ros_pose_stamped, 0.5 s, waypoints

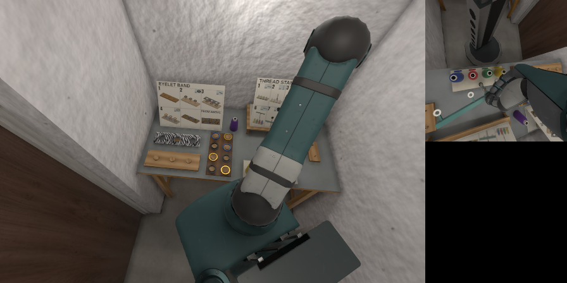R 269 -360 313, 10 -59 -80, -13 79 -60, 8, tips 15 36 123, 21 59 124, 4 60 125. Base. Camera 0 144 1073, 46 -23 -86, -44 -90 0
pose: {position: {x: 0.2694, y: -0.3602, z: 0.3126}, orientation: {x: -0.076, y: 0.945, z: -0.317, w: 0.026}}
gripper: {position: 0.0081}
thumb: {thumb_x: 0.0148, thumb_y: 0.0363, thumb_z: 0.1230}
index: {index_x: 0.0210, index_y: 0.0586, index_z: 0.1245}
middle: {middle_x: 0.0045, middle_y: 0.0602, middle_z: 0.1253}
base: {forward: 0.0000, left: 0.0000, turn_left: 0.000}

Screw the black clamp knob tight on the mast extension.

pose: {position: {x: 0.2794, y: -0.3647, z: 0.3112}, orientation: {x: 0.457, y: 0.831, z: -0.277, w: -0.154}}
gripper: {position: 0.0004}
thumb: {thumb_x: 0.0154, thumb_y: 0.0380, thumb_z: 0.1225}
index: {index_x: 0.0210, index_y: 0.0566, index_z: 0.1245}
middle: {middle_x: 0.0043, middle_y: 0.0566, middle_z: 0.1235}
